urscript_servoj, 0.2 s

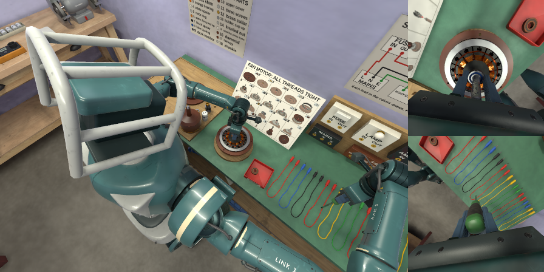R joints 118 83 -111 92 -86 97 -54, 401 -508 272, 0 0 -100, 89 -46 0, 29. L joints 73 5 -88 78 -107 87 6, 452 -44 104, 0 0 -100, -92 -38 0, 34. Torso joints 448. Base. Camera -10 -288 928, 36 37 -85, 67 -74 -3
servoj([2.0535, 1.4446, -1.9324, 1.6063, -1.5063, 1.6889, -0.9427]) # right
rq_move(188) # right
servoj([1.2746, 0.0896, -1.5360, 1.3630, -1.8614, 1.5194, 0.0978]) # left
rq_move(177) # left
set_torso([0.448])
set_base([0.000, 0.000, 0.0000])

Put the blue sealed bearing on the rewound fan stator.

servoj([2.0526, 1.4425, -1.9329, 1.6034, -1.5054, 1.6882, -0.9438]) # right
rq_move(254) # right
servoj([1.2692, 0.0885, -1.5400, 1.3578, -1.8666, 1.5110, 0.0952]) # left
rq_move(195) # left
set_base([0.000, 0.000, 0.0001])
